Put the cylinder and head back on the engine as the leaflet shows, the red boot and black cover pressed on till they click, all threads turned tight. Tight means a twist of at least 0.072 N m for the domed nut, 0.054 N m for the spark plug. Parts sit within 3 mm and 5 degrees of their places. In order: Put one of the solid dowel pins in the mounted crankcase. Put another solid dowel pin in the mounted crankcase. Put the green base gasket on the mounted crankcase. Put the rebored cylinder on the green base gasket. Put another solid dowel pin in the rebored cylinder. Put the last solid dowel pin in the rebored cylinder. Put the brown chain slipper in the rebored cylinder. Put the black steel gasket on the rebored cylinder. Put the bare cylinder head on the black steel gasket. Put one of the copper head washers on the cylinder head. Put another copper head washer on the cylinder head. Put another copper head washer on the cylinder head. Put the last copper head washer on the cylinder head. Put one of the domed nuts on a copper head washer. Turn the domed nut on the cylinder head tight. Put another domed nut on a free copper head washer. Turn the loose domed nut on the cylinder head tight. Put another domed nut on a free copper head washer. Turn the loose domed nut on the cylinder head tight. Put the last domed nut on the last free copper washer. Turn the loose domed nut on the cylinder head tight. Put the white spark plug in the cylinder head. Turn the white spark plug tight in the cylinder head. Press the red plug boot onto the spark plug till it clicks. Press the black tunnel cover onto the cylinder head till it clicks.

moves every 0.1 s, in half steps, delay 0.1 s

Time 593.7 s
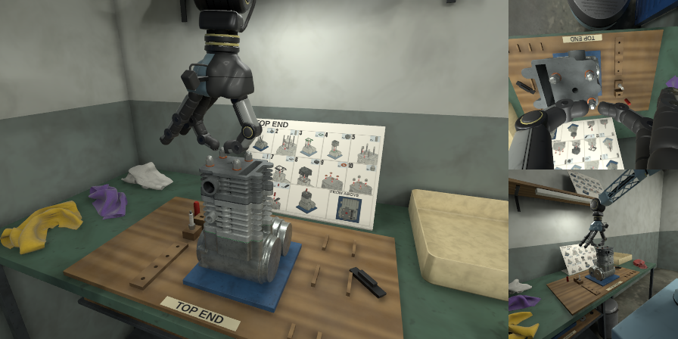C519 R483537384493600503406493534013t500481658i530617663m500517660r470624657e468433274

R500502500499408502500i500508493
R499500502500428500500i500503497
R499500502498462499500
hold
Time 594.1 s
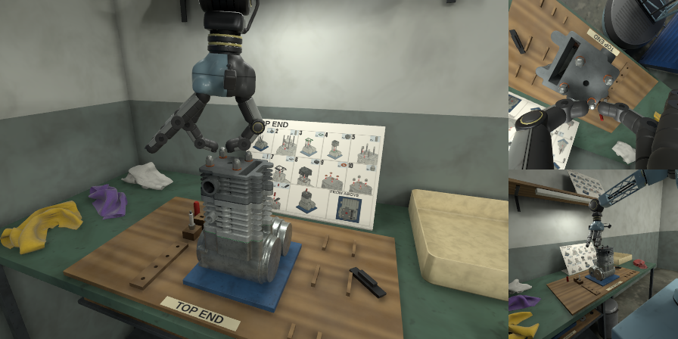C519 R483537384493600499403492478013t500481658i530625657m500517660r470624657e476440273

hold
hold
R501500498502500501500t500503500m500496500
R502498501t500505500m500495500
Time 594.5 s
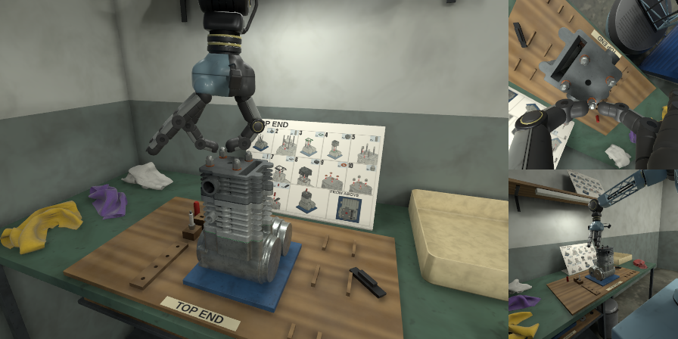C519 R483537384493600498403493476013t500481658i530625657m500517660r470624657e476440274

Rm500495500
R500500500499506502500t500504500m500495500
R498500499499538502500t500499500m500499500e484488500
R498502499500572500500t500502498i500498502m500496497r500498501
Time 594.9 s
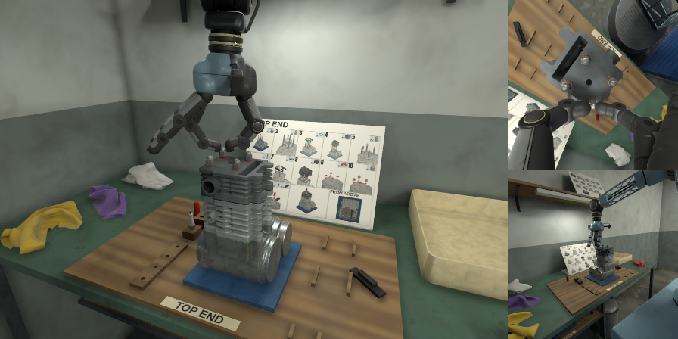C519 R483537384492600498402492480006t500484659i530625657m500513661r470624657e475439273

R500502500500590500500t500504497i500493506m500493496r500494505
R500500500500594500500t500506496m500491495r500493506
R500500500500594500500i500492506r500492506
R500500500500592500500i500492506m500490495r500492506e441460511
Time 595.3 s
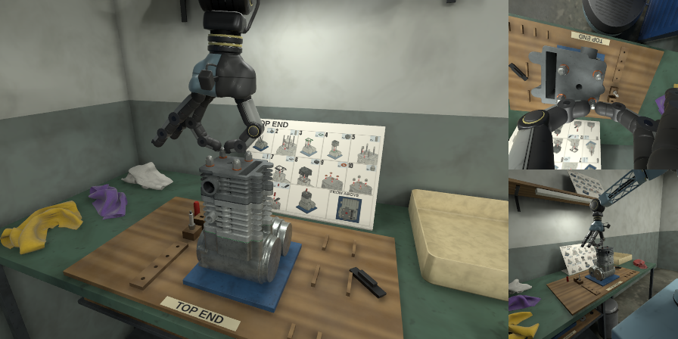C519 R483537384492600503409492541006t500483658i530619662m500513660r470619662e463430275

R500500500500592500500i500492506r500492506
R500500500502592501500i500492505r500492505
R500500500500594500500i500492505r500492505
R500500500500594500500i500492505r500492505e447474519
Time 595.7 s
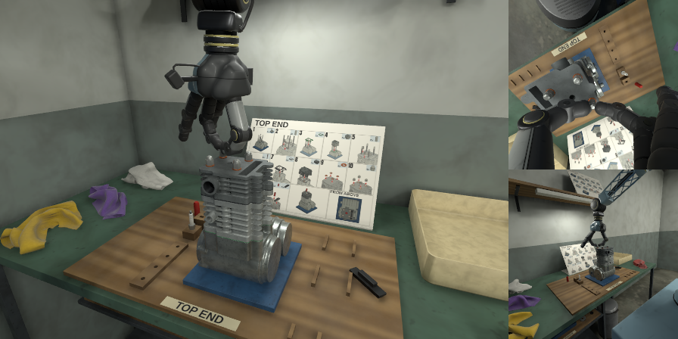C519 R483537384496600507454492588006t500483658i530609669m500513660r470608669e451423279

R500500500500592500500i500492505r500492505
R500500500500592500500i500492505r500492504
R500500500500592500500
R500500500500590500500
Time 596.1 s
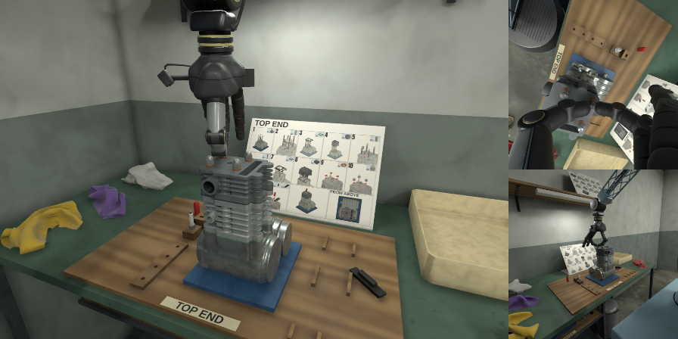C519 R483537384501600508518492598006t500483658i530600674m500513660r470599675e441419283

R500500500502588501500i500499500r500497501
R498502499500588500500e474492518
R498502499500588500500
R500502500500586500500t500506498i500498500m500489495
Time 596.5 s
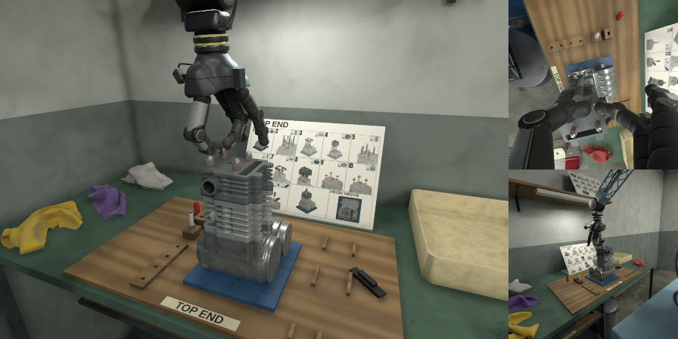C519 R484537384505600505573493568005t500485657i530598675m500513660r470595676e435417287

R498502499500584500500
R498502499500584500500i500497501
R498504499500586500500
R498504499500586500500e498504517
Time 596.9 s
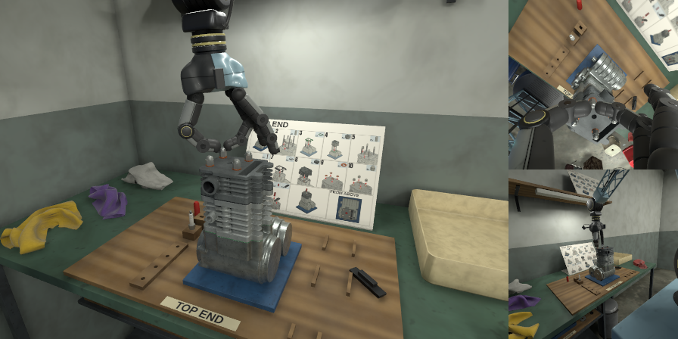C519 R484537384508600501599492514004t500485658i530595676m500513661r470595676e431416291

R498504499499588502500
R500504500499588502500
R498504499500590500500
R498504499500590500500
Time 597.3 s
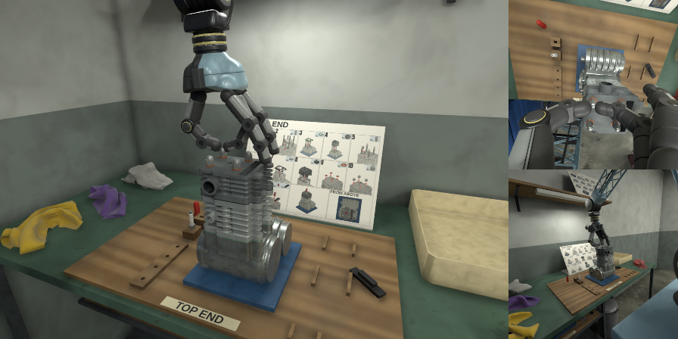C519 R484537384507600496588493454004t500485658i530594676m500513661r470595676e430417295

R498504499499592502500
R498504499499592502500
R498504499500594500500e503504515
R498504499500594500500
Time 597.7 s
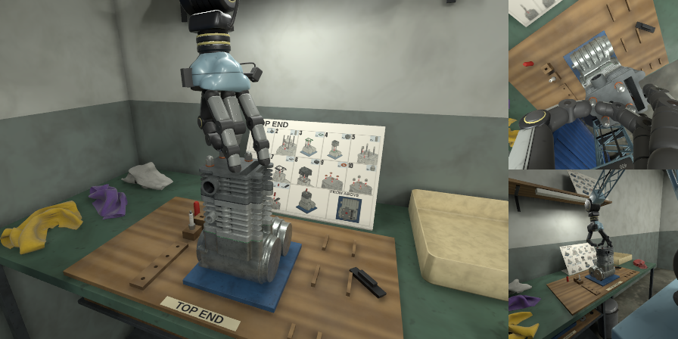C519 R484537384503600493542493409004t500485658i530594676m500513661r470595676e430418299

R498504499499592502500
R498504499499592502500
R498504499499582502500t500504498m500493496
R498504499500552500500t500501499m500498499
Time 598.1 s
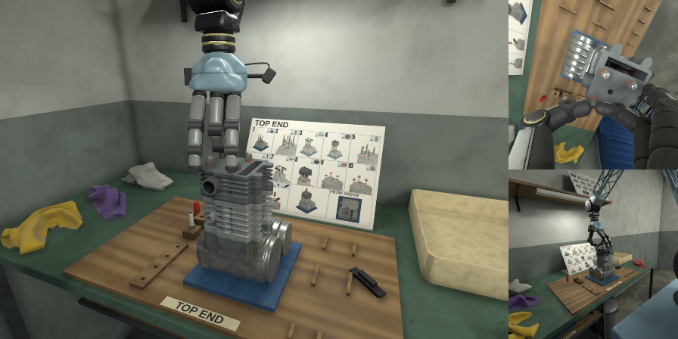C519 R484537384498600493477493403004t500485658i530594676m500512661r470595676e429418301

Rt500499500m500501500
R498504499500496500500
R498504499499478502500t500499500m500502500
R498504499498448499500t500498500e510502494
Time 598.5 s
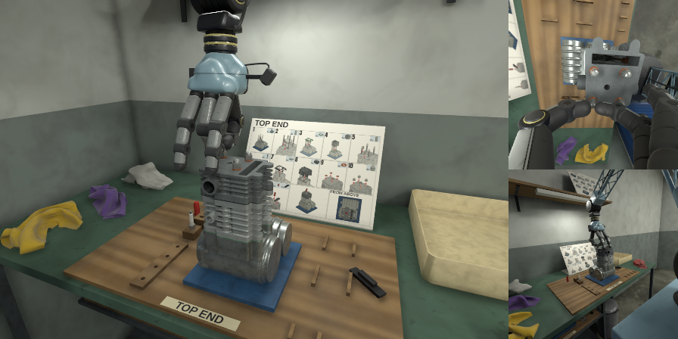C519 R484537384497600493465493407005t500484658i530594676m500513660r470595676e429418301

R497502501498420499500t500495500m500505500
R498502499500406500500t500494501m500504500
R499502502500406500500t500495501i500504498r500504498
R500500500500406500500t500499501i500515492r500515492
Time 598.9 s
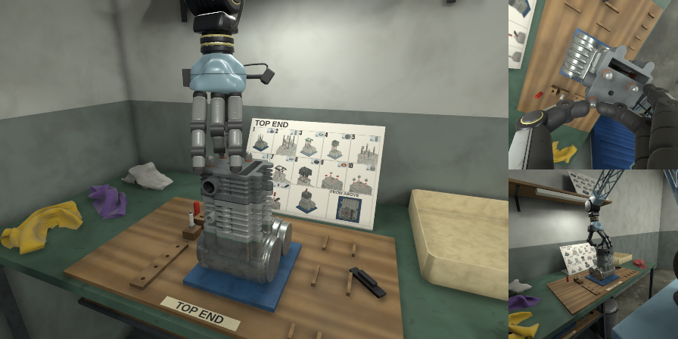C519 R483538384501600492519492402013t500480658i530594676m500517661r470595676e430418299

R500498500500406500500t500501500i500517491r500520488
R500498500500408500500i500516490r500519488e504496480
R500500500501408498500i500514490r500515489
R500500500501410498500t500501500i500512491
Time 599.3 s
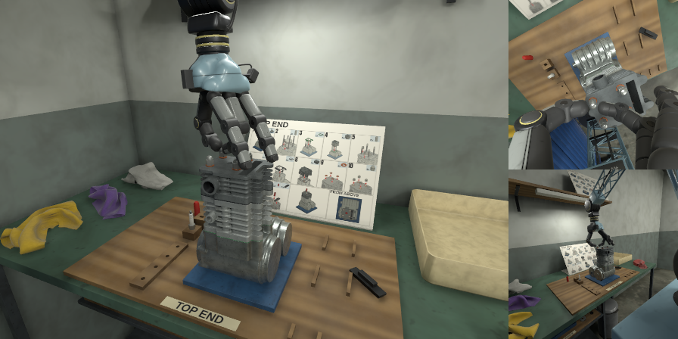C519 R483537384505600495575492434014t500480658i530612666m500517661r470616664e430417296

R498500499500412500500r500506495
R500500500500412500500i500506495r500504497e509498480
R501500498500412500500
R501500498500412500500
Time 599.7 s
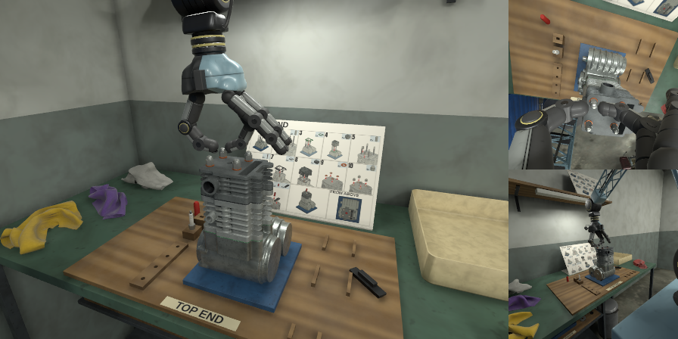C519 R484538384508600499599492492013t500481658i530623658m500517661r470624657e432417292

R500500500500412500500
R500500500500412500500e517502477
R501500498500412500500
R501500498500412500500
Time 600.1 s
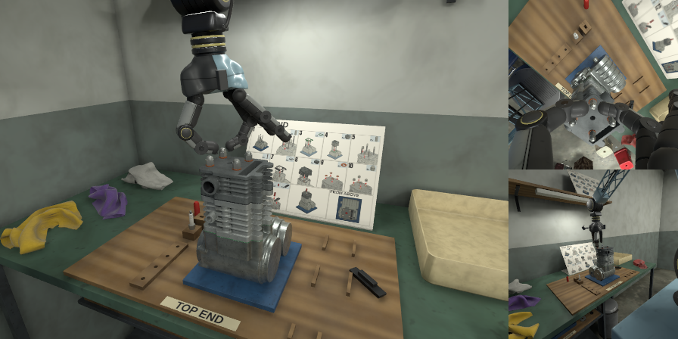C519 R483538384507600504585492552013t500481658i530624657m500517661r470625657e434417288

R500500500500412500500
R500500500500412500500e530508478
R501500498500412500500
R505502496500412500500
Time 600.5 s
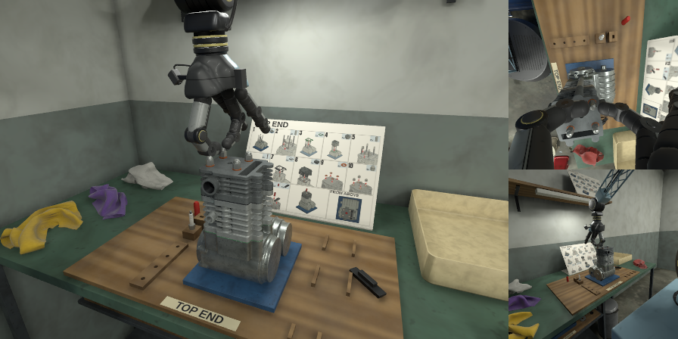C519 R483537385503600507538492592012t500482657i530624657m500517661r470625657e440418284

R505504496502410501500
R501502498502408501500t500498501e553522474
R500500500500406500500
R502502501500406500500
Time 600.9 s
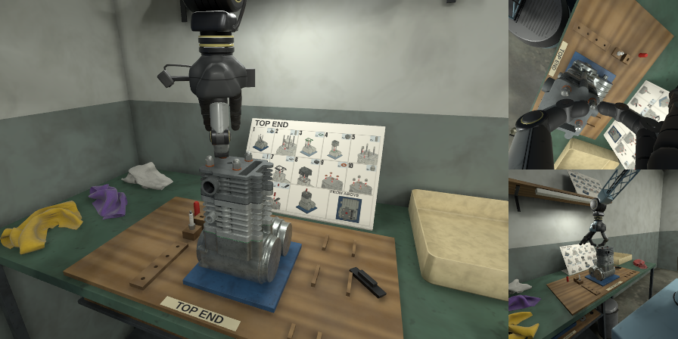C519 R483537384498600508475492596013t500481658i530625657m500517661r470625657e450422279

R500500500500408500500e562532479
R501500498500408500500
R501500498500408500500
R499502502500408500500
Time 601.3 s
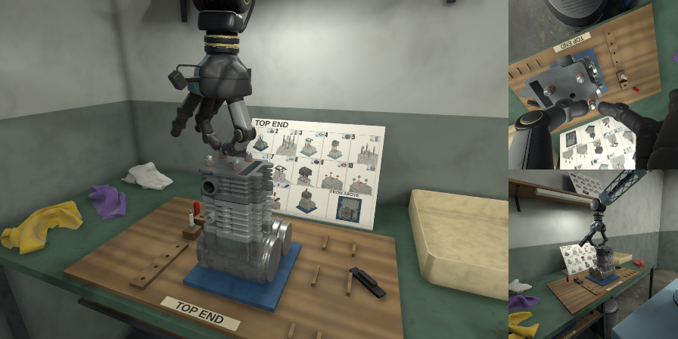C519 R483537384493600505421492560014t500480658i530625657m500518661r470625657e462429275

R499500502500408500500e565544490
R502502501500408500500
R502502501500408500500
R500500500500432500500
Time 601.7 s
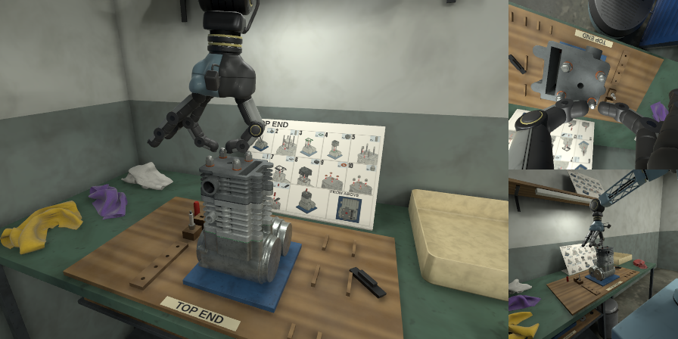C519 R483538384492600500400492499014t500481658i530625657m500518661r470625657e474438273

R500500500500466500500
hold
hold
hold
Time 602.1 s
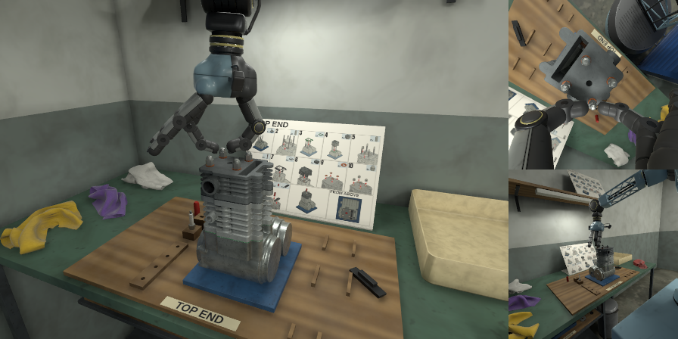C519 R483538384492600498403492475014t500481658i530625657m500518661r470625657e477440273

hold
R499498502t500502500m500497499
R499498502499500497500t500505500m500494499
R497498501
R497498501500506500500t500504500m500495500
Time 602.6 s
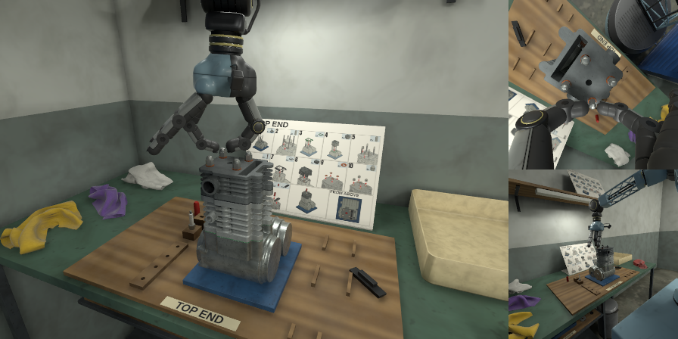C519 R483537384493600498403493476008t500483658i530625657m500514660r470625657e476439274

R498500499500538500500t500499500m500495500e482486499
R498500499500572500500t500501499m500499499
R498500499500590500500t500503498i500497503m500495497r500497502
R500500500502594501500t500506496i500493506m500493495r500493506
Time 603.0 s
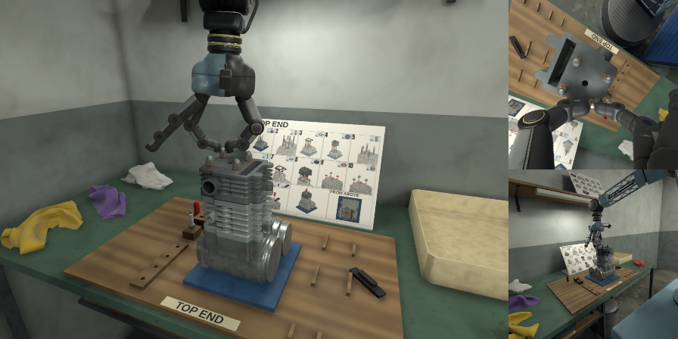C519 R483537384493600500401493509006t500482659i530624657m500512660r470625657e469434274

R500500500502594501500t500507496i500493506m500491495r500493506
R500500500500592500500t500507496i500492506m500490495r500492506e441462511
R500500500500592500500i500492506r500492506
R500500500500592500500i500492506r500492506
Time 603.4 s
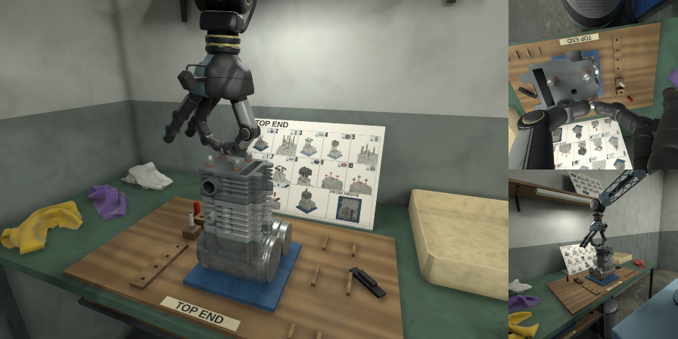C519 R483537384494600505427493568006t500483658i530616664m500512660r470616664e457426277

R500500500500594500500i500492505r500492505
R500500500502594501500i500492505r500492505e445472518
R500500500503592499500i500492505r500492505
R498500499501592498500i500492505r500492505
